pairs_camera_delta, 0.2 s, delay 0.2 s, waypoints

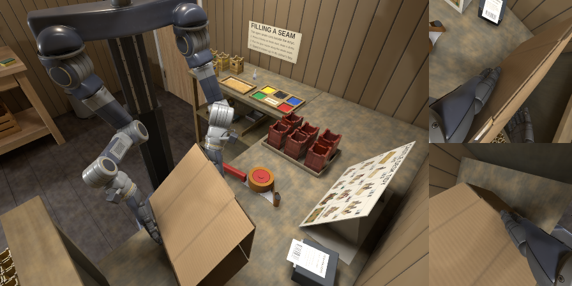R -133 211 738, 92 9 38, -17 97 19, 30, tips 55 104 74, 27 144 97, 4 154 102, -18 145 97, -40 123 85. L -55 144 727, -71 69 -16, -58 -69 -43, 30, tips 56 -104 74, 27 -144 95, 5 -154 102, -17 -145 98, -40 -123 85. Base. Camera 862, -3 -74 -67

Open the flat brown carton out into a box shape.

R: position x=+2 y=+1 z=+0 rotation rx=+0.7 ry=+1.0 rz=-0.6 grip=-1 thumb thumb_x=+1 thumb_y=+0 thumb_z=+1 index index_x=+1 index_y=+0 index_z=+0 middle middle_x=+0 middle_y=-3 middle_z=+3 ring ring_x=-1 ring_y=-3 ring_z=+3 little little_x=+0 little_y=+1 little_z=-1 | L: position x=-37 y=-16 z=-37 rotation rx=-0.4 ry=-0.2 rz=+1.0 grip=-3 thumb thumb_x=-1 thumb_y=-1 thumb_z=+0 index index_x=+0 index_y=+1 index_z=+2 middle middle_x=+1 middle_y=+4 middle_z=+4 ring ring_x=-1 ring_y=+0 ring_z=+0 little little_x=+0 little_y=-1 little_z=+0 | base forward=+1 left=+1 turn_left=+0.0
